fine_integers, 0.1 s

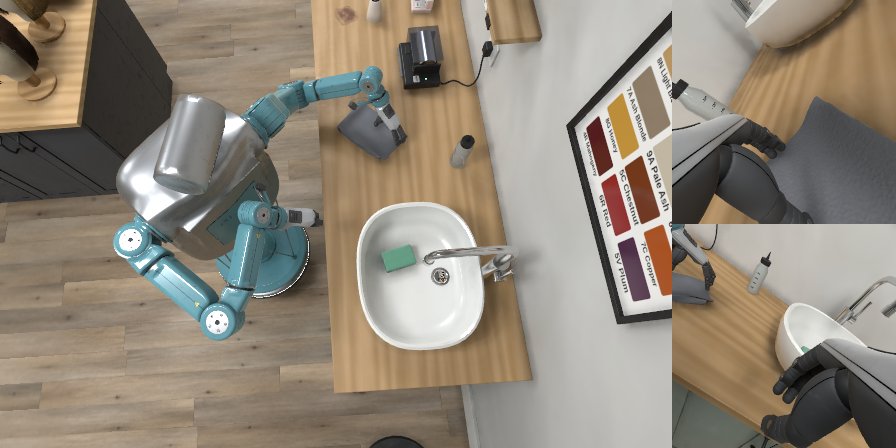R 313 116 1046, -7 12 -99, 76 65 2, 25, tips 15 26 124, 21 66 125, 4 67 125. L 268 575 898, -1 1 -100, -100 5 1, 94, tips 15 8 124, 21 -101 125, 4 -102 125. Camera 671 -85 2260, -22 20 -95, 75 66 -4
31251,11586,104621,-12643,-27488,-1182,2506,1487,2642,12416,2115,6644,12539,438,6653,12486,26820,57454,89754,-21602,22780,222,9435,1515,770,12438,2085,-10148,12527,394,-10182,12497

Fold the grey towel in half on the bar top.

31254,11603,104620,-12643,-27489,-1179,2533,1492,2628,12404,2120,6689,12497,435,6696,12492,26773,57449,89706,-21628,22803,246,9138,1515,619,12438,2058,-9935,12530,390,-9886,12552
